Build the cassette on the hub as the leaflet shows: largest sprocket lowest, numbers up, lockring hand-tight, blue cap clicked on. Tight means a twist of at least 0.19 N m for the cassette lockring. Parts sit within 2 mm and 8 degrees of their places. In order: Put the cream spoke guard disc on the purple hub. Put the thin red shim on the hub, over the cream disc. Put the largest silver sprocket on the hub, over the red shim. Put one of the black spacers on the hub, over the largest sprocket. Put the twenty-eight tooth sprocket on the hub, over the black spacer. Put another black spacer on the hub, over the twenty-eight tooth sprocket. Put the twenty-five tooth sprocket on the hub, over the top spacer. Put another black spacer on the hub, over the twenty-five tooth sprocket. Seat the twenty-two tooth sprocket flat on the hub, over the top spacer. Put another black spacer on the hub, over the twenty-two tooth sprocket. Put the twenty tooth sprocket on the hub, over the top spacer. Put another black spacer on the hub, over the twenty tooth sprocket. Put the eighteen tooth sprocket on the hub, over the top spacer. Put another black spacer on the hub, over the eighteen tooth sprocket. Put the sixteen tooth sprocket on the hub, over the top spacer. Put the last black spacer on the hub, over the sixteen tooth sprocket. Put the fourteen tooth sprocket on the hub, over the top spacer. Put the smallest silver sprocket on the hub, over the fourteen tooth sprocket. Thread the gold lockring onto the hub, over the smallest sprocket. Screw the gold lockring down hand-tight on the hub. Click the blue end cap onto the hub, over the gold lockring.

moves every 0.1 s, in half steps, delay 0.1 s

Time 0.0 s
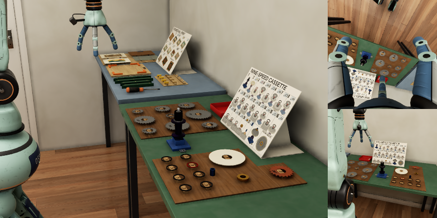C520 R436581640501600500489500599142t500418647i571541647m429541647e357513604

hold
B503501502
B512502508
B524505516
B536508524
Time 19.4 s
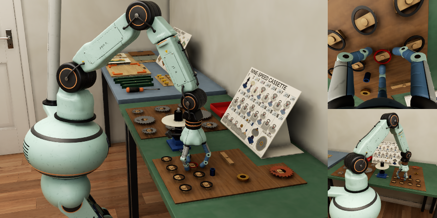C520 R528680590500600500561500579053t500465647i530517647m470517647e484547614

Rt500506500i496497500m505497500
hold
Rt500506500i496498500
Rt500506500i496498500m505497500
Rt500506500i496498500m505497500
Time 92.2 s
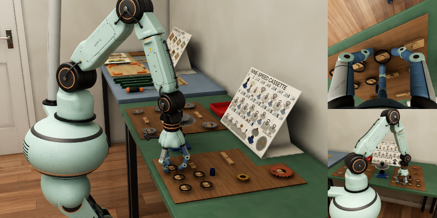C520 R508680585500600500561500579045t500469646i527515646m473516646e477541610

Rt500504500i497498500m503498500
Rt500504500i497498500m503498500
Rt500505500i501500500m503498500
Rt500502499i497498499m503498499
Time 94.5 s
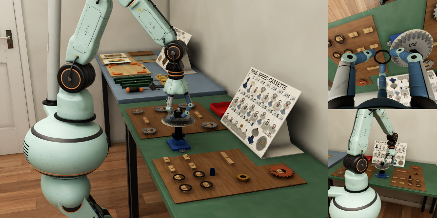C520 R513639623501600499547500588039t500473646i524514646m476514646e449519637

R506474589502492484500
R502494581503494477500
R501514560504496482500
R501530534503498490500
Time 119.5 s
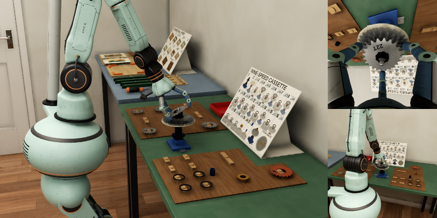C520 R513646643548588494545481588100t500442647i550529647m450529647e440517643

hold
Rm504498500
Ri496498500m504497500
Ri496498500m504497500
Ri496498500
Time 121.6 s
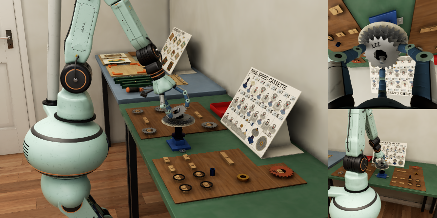C520 R513645643543590495546483587078t500451646i540523646m460523646e438516643

Rt500504500i496498500m504498500
Rt500504500i496498500m504498500
Rt500505500i500500501m500500501
Ri501500500
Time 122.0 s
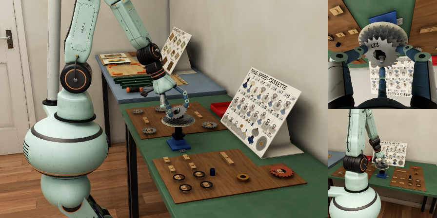C520 R513645643543590495546483587071t500455646i537522646m463521646e438516643

Rt500504500
Rt500504501
Rt500504500
Rt500504500
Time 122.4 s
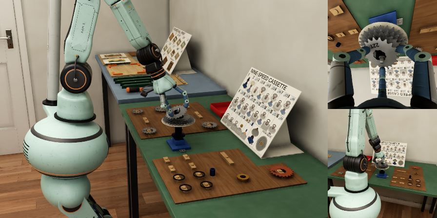C520 R513645643543590495546483587067t500462647i538522646m463522647e438516643

Rt500505500
hold
R500498500t500487500i504503500m495503499
R500494500
R503490500i504503500m495503499
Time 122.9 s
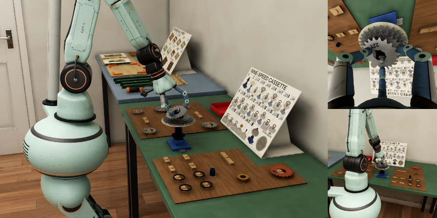C520 R513644643543590495545483587072t500459647i540523646m461523647e437516643

R507484498t500486500i510506500m490506500
R510480497
R510478497t500492500
R508478499
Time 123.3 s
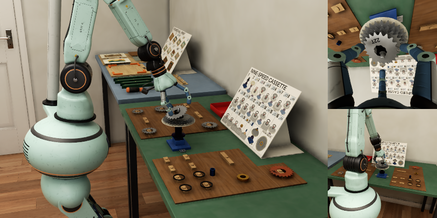C520 R514641643543590495546483587097t500443647i549528647m451528647e435515642

R510476500
R508482499
R504492498
hold
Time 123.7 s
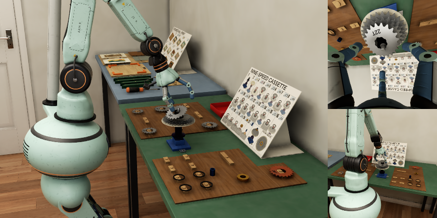C520 R516636642543590495546483587100t500442647i550529646m450529647e432515642

hold
R500500500500494500500
R498500499499488502500
R497502498499480504500
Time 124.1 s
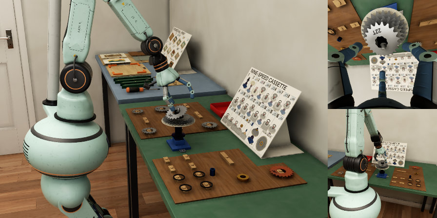C520 R516636642543590496543483589100t500442647i550529646m450529647e432515642

R497502495499474504500
R497502495499470504500
R495502496499468504500
R495504496498468503500
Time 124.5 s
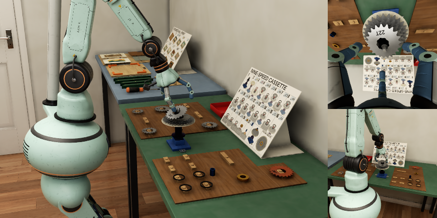C520 R515637641540592503526486596100t500442647i550529646m450529647e433515641

R497504495499466502500
R497504495500466503500
R497502495500466500500
R497502495500466500500
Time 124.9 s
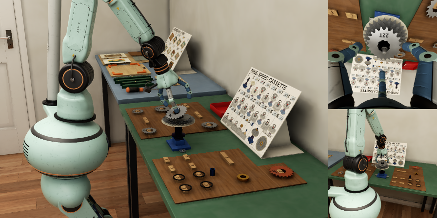C520 R514638641536592512502486599100t500442647i550529646m450529647e434515640

R495504496501468498500
R497504498501470498500
R498504496501474498500
R500508497500482500500
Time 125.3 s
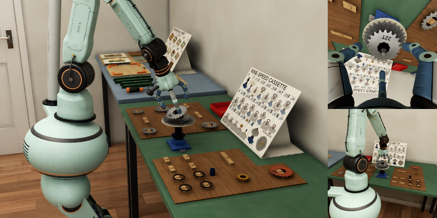C520 R513638640533592521478486597100t500442647i550529646m450529647e437516639

R498514499500490500500
R500520500
R500522500
R500514500
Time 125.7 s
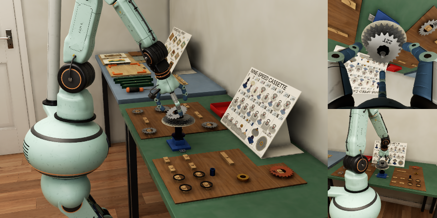C520 R513642640532592523472486595100t500442647i550529646m450529647e441517638

hold
hold
R500506503
R502514504
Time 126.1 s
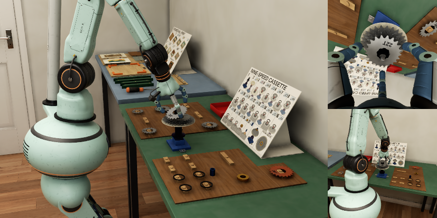C520 R513643640532592523472486595100t500442647i550529646m450529647e442517638

R502516504
R502514501
R500508500
hold
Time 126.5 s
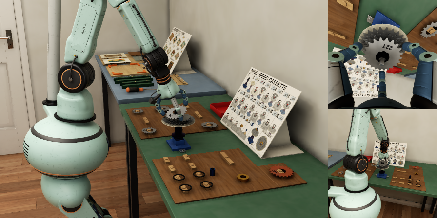C520 R514646641532592523472486595100t500442647i550529646m450529647e445518638

hold
Rt500507500i495497500m504497500
hold
hold
Rt500502500i495497500m504498500
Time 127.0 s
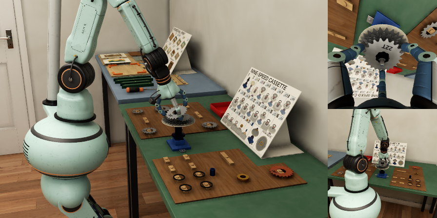C520 R514646641532592523472486595090t500448647i546527646m453527647e445518638

Rt500496500m505498500
Ri500499500
Rt500501500i497498500m503499500
Rt500504500i495498500m504498500
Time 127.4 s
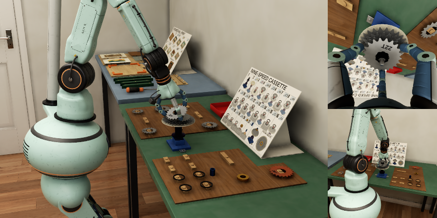C520 R514646641532592523472486595090t500445647i546526646m455526647e445518638

hold
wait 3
R500498500i496497500
R500494500499498502500
R500492500m504498500
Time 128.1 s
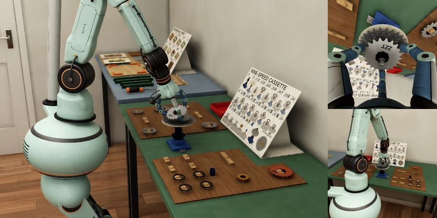C520 R513646641532592523472486595088t500447647i545526646m455526647e445518638

R500492500498500503500i496499500
R500494500495500506500
R500496500493500509500
R502496501493500512500
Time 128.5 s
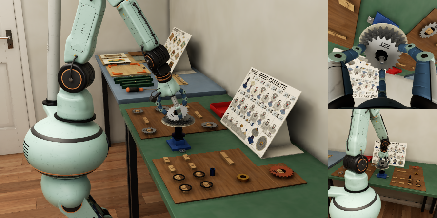C520 R513644641528594520472488595085t500449647i543524647m456525647e444517639

R502496501493500512500
R506496505490500513500t500504500i496498500m506497500
R511496509489500514500
R511498506491500511500t500504500i496498500
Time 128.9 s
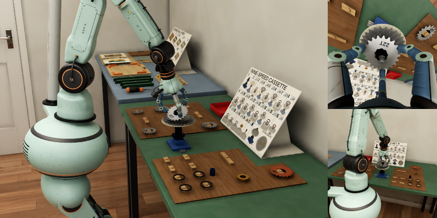C520 R514644641519597514473492596079t500450647i540523647m459524647e446518640

Rt500504499i496497499m505497499
R500500500499500502500
R500500500t500504499i495497499m504498499
Rt500503500i496498500m504498500
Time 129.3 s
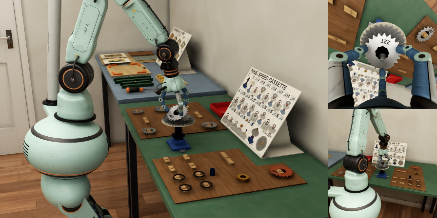C520 R515643642515598511473493596070t500455646i536520646m463521646e447519640

Rt500503500
Rt500503501i497498500m504497500
Rt500503500i497499500m505497499
Rt500503500i497499500
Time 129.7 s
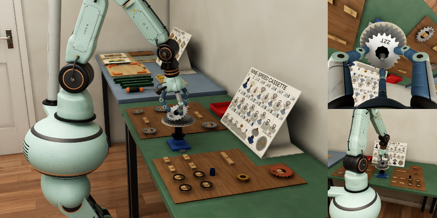C520 R515643642515598511473493596064t500459646i532519646m464521647e447519640

Rt500503500i497499500m506496499
Rt500502500i498499500
hold
R498498499t500499500i501500500m504497499
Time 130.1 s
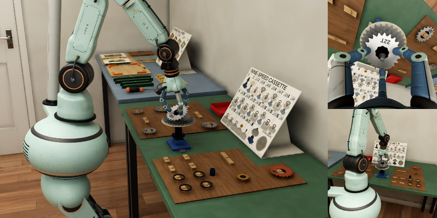C520 R515643642515598511473493596059t500462646i530517646m465520646e447519640

R498496499t500496500i505503500m499500500
R500490500t500491501i511506501m494503501
R502486501t500481501i520511501m484509501
R502482501m484510500
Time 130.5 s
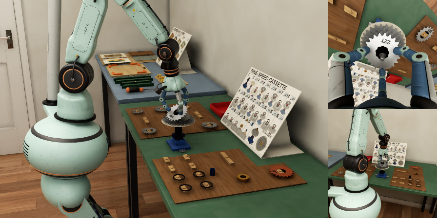C520 R515643642515598511473493596065t500458646i534520646m464521647e446518640

R504480501m489507499
R506480502m496503499
R505480504
R503484502
